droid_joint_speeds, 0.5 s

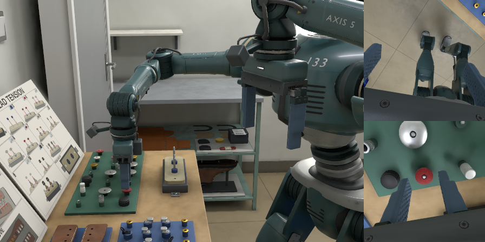R joints 87 47 -98 98 -94 80 -105, 477 -222 50, 0 0 -100, -40 -91 0, 38. L joints 120 54 -90 116 118 -104 65, 359 211 301, 0 0 -100, 0 -100 0, 110. Torso joints 412. Base. Camera 772 729 518, -42 -86 -30, -90 44 -1

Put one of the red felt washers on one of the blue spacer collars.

[-0.05, -0.01, -0.02, -0.02, -0.04, -0.05, 0.00, 0.66, 0.00, 0.00, 0.00, 0.00, 0.00, 0.00, 0.00, 0.00, 0.000, 0.000, 0.000, 0.000]
